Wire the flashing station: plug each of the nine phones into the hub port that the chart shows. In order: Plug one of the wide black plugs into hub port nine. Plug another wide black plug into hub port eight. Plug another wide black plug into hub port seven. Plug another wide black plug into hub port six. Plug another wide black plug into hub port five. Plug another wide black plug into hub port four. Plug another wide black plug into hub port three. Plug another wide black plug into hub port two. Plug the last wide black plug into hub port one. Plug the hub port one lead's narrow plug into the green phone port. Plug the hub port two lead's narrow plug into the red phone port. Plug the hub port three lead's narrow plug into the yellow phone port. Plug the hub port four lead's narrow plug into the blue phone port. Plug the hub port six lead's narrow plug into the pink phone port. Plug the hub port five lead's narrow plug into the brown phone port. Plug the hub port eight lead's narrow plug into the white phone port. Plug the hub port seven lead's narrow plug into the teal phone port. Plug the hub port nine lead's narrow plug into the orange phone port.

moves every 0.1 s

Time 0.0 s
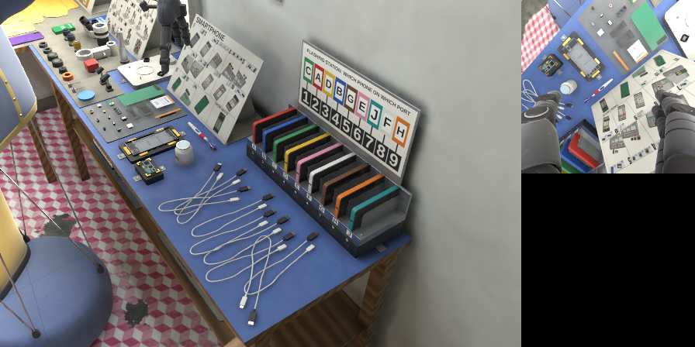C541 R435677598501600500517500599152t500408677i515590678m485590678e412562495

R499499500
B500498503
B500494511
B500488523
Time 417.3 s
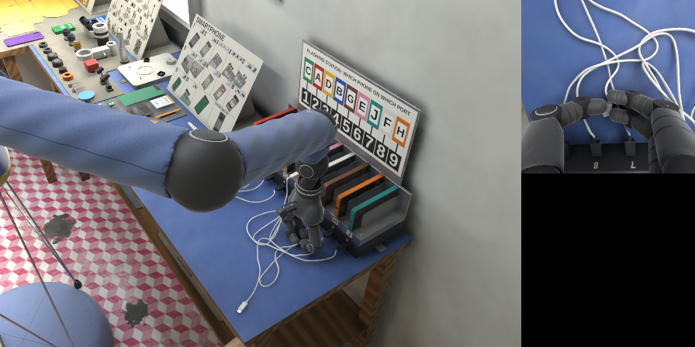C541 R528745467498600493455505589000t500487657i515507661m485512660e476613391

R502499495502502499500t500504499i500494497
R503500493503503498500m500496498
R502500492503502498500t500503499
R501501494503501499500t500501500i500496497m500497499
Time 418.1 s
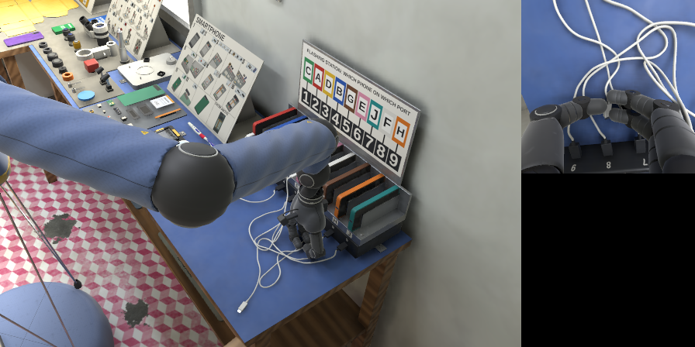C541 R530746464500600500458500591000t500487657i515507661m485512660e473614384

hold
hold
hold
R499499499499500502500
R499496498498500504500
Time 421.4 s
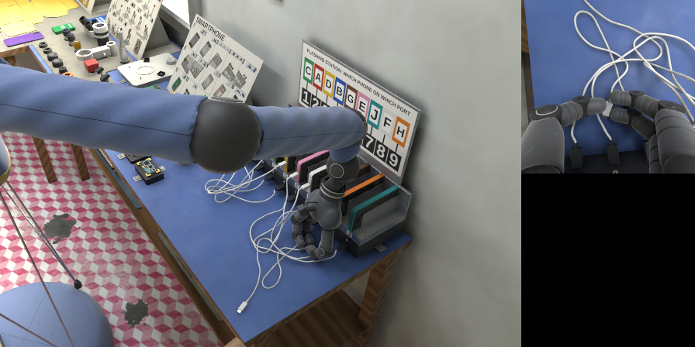C541 R532745462475596485456503590004t500486659i515512660m485513661e482610408

Ri500495500m500500499
Ri500495500
Ri500495500
Rt500501500i500498500
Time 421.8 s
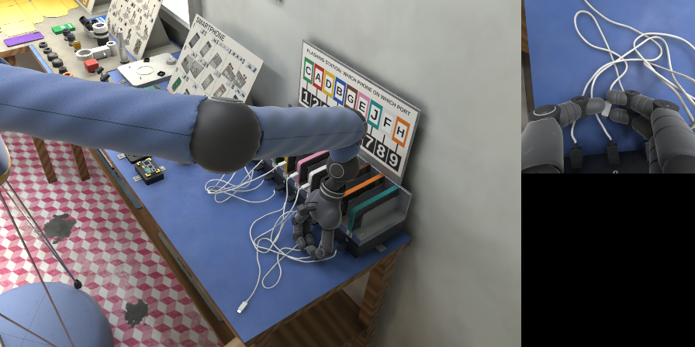C541 R532745462475596485456503590003t500484658i515506660m485513660e482610408

Rt500504499i500499499m500498499
Rt500502500i500499500m500499500
Rt500502500i500498500
Rt500503498i500498499m500498499
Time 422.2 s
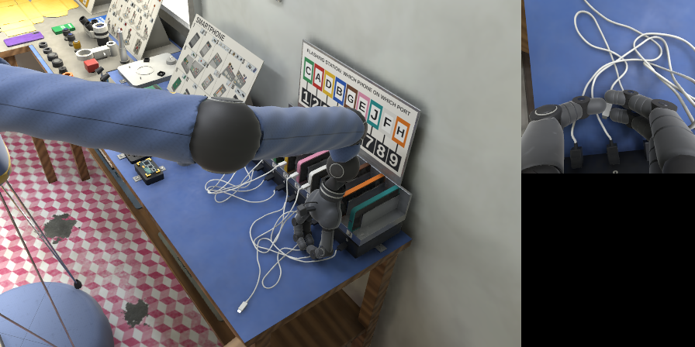C541 R532745462475596485456503590000t500486659i515504660m485513660e482610408

Rt500506497i500496498m500495498
Rt500509495i500494497m500492497
Rm500492496
hold
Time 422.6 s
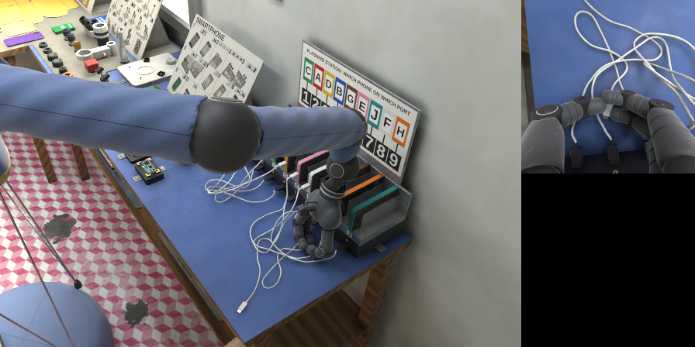C541 R532745462475596485456503590000t500487658i515500658m485514661e482610408

hold
Rt500504497i500504500m500495497
Rt500497499i500512501m500501498
Rt500493501m500504500
Rt500493501i500514502m500505500
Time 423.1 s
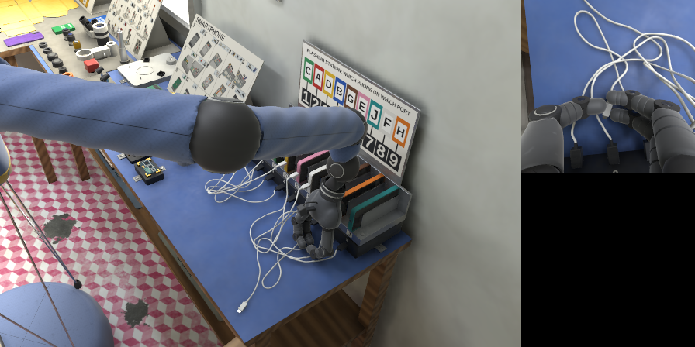C541 R532745462475596485456503590004t500485658i515509659m485515659e482610408

Rm500504501
hold
hold
Ri500501500
hold
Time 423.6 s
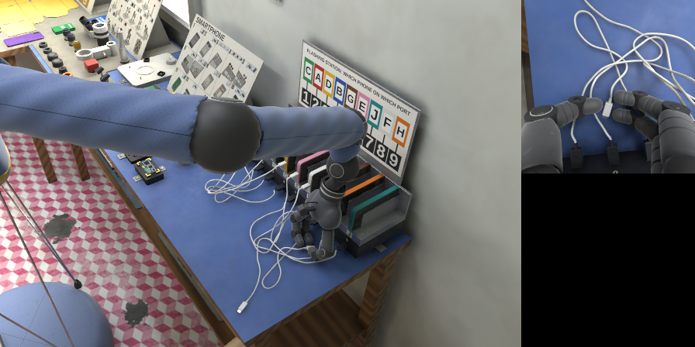C541 R532745462475596485456503590015t500480659i515518660m485518660e482610408

R499498500500501499500t500501500
R499499500501502497500
R499499500502503496500
hold
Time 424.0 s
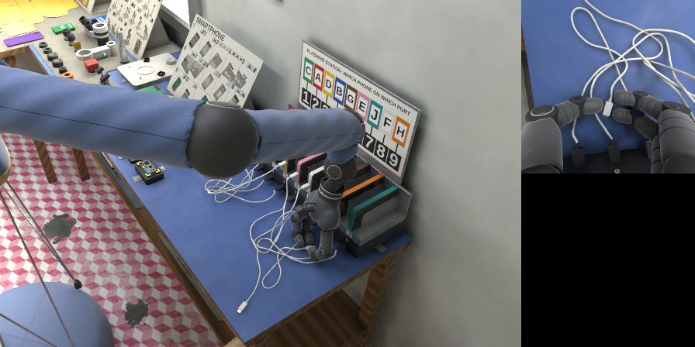C541 R532745462478597488459503591014t500481659i515518660m485518660e481610405

R499498500501501499500
hold
hold
R498499501501500495500
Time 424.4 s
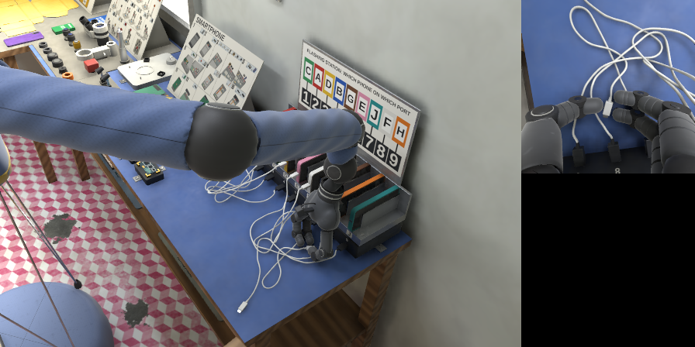C541 R532745462479597488460502591014t500481659i515518660m485518660e481610404

R498500501502500491500
R498499500502500493500e496499486
hold
R499498501
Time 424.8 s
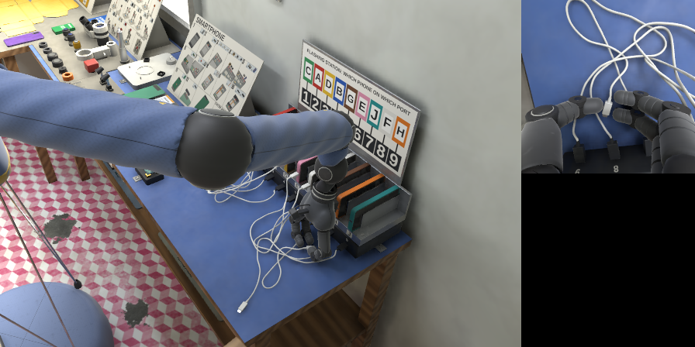C541 R532745462487599490460504591014t500481659i515518660m485518660e479609399

hold
hold
Rt500505500i500495500m500495500
hold
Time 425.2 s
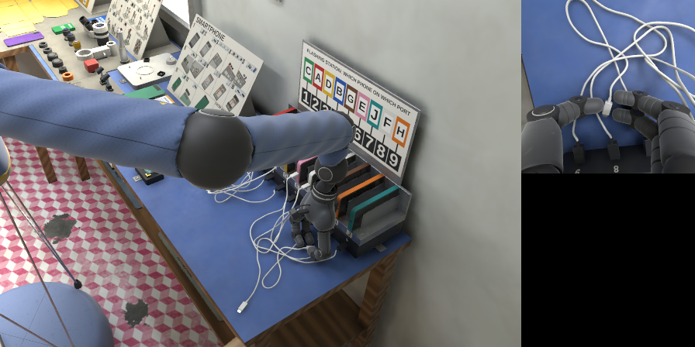C541 R532745462487599490460504591010t500483659i515516660m485516660e479609398

Rt500505500i500495500m500495500
Rt500504500i500495500m500495500
Rt500499500i500495500m500499500
Ri500494499
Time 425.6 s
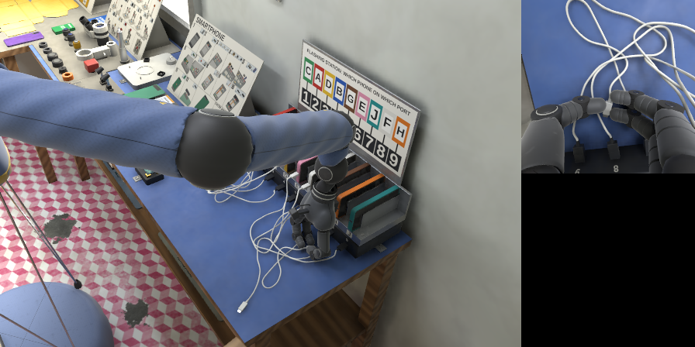C541 R532745462487599490460504591005t500485659i515512661m485513661e479609398

Rt500498499i500494499
Ri500494499
Ri500494499
Rt500502499i500498498m500498499
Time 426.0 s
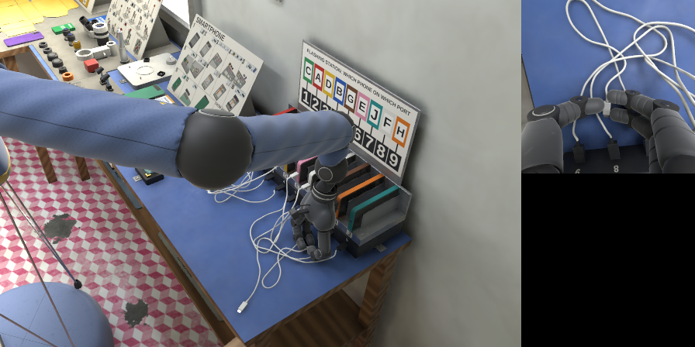C541 R532745462487599490460504591005t500483659i515507661m485513661e479609398

Rt500505498i500498497m500496498
Ri500498498
hold
hold
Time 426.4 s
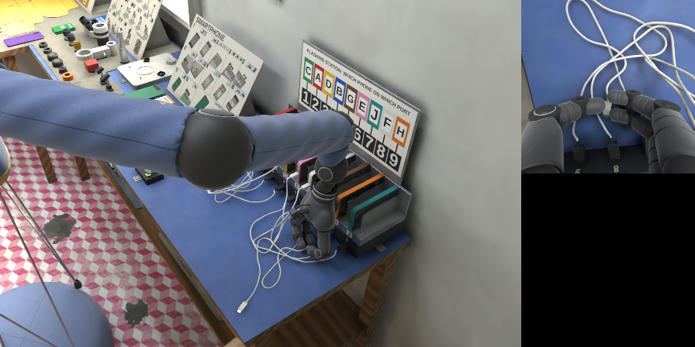C541 R532745462487599490460504591003t500484658i515508661m485513660e479609398

hold
hold
R498490497503497497500
R498481493506495494500
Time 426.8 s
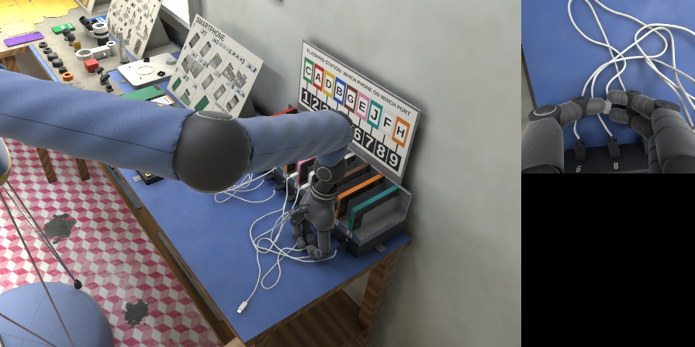C541 R532743461490599493458502591003t500485658i515508661m485512660e478608396

R499476489507494493500
R501477488507494494500i500496498
R504478489507495494500t500504498m500496498
R504479487506495495500t500505498i500495497
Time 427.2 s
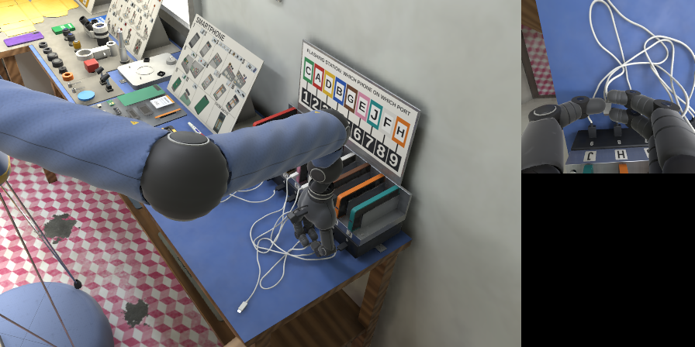C541 R534734457499600502450498587002t500485659i515508661m485512660e471606380

R503480488506495495500m500495498
R502483490505496496500t500506497i500495497
R501489494503498497500t500507497i500494497
Rt500507496m500494497
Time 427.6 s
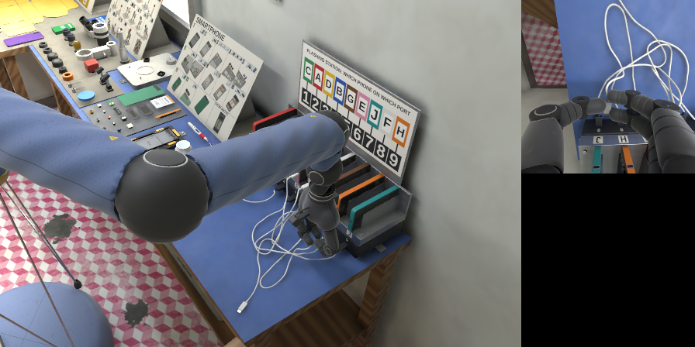C541 R535729453504600508446495584002t500485659i515507661m485513661e465606370

R499498500t500508496i500493496m500493496
Rm500492496
Rt500508495i500492495
Rt500509495m500491496
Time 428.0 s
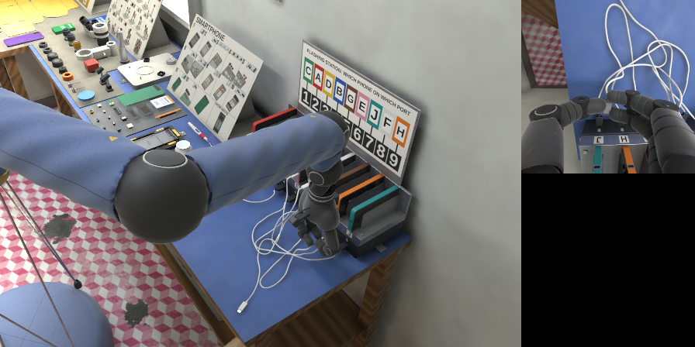C541 R535729453503600508446495584001t500485659i515507661m485513661e465606369

R502493500502499499500
R509484500505499497500e495497494
R516475501507498495500
R522468502509497494500
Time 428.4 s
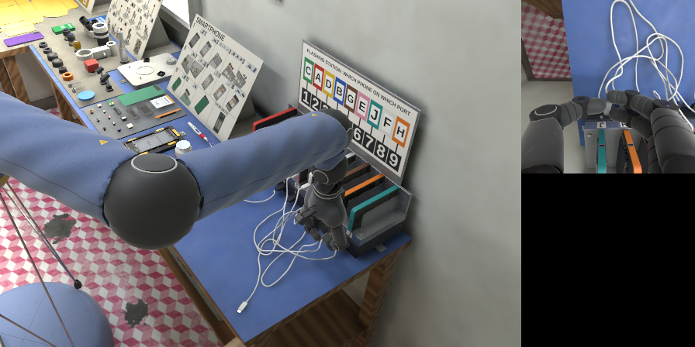C541 R540722454508599515444492582001t500485659i515507660m485512661e463604366

R523474503508498495500
R518491507504499497500
R512501508
hold
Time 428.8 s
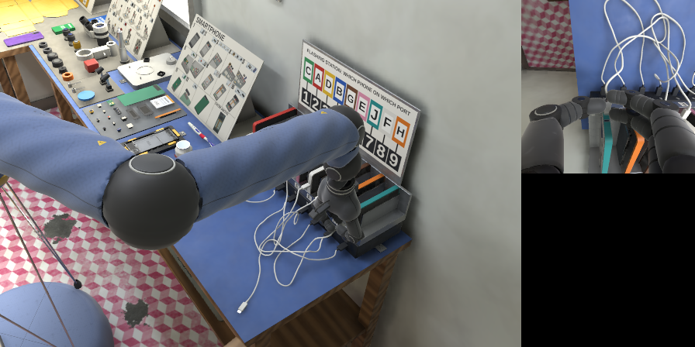C541 R548719456511597521442489581001t500485659i515506660m485512661e463604366

hold
hold
hold
R499498501
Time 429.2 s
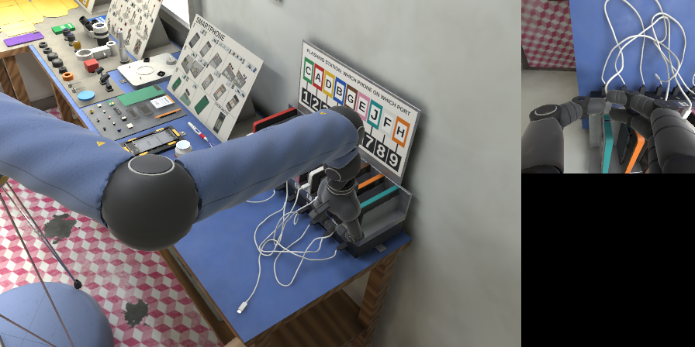C541 R548719456511597521442489581001t500485659i515506660m485512661e462604365

hold
hold
R499498501
hold
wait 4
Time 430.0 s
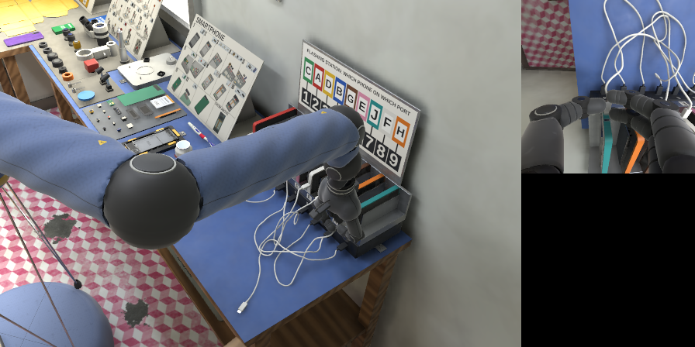C541 R548719456511597521442489581001t500485659i515506660m485512661e463604366

R504496503500498501500
R508495506499497503500
R507497507
R503501505
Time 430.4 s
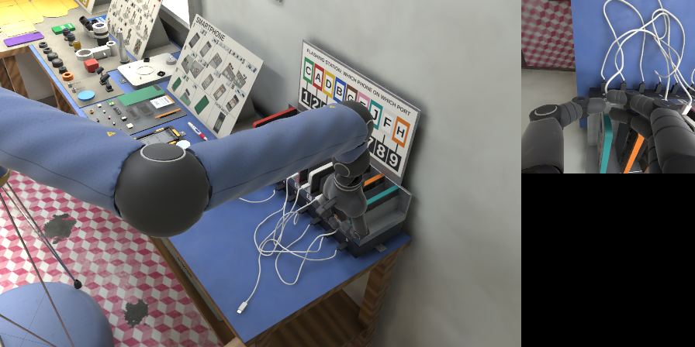C541 R551718458508598520440488579001t500485659i515506660m485512661e466603371

R500500502
hold
hold
hold
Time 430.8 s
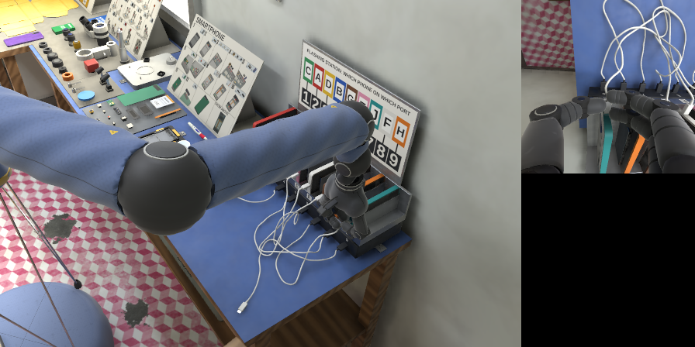C541 R551719459508598520440488579001t500485659i515506660m485512661e466603371

hold
hold
R498498499
hold
hold
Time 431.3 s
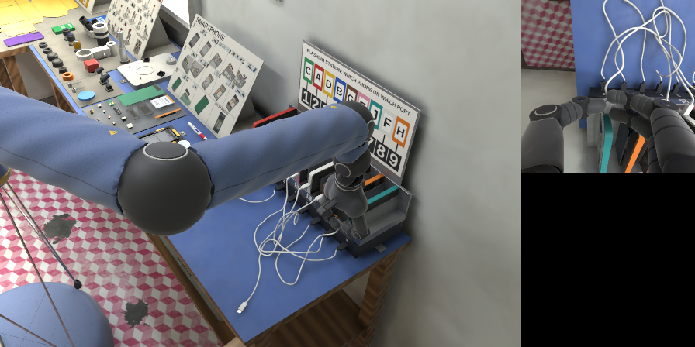C541 R551719459508598520440488579001t500485659i515506660m485512661e466604371

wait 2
R499499501
hold
R499499501
R499499501
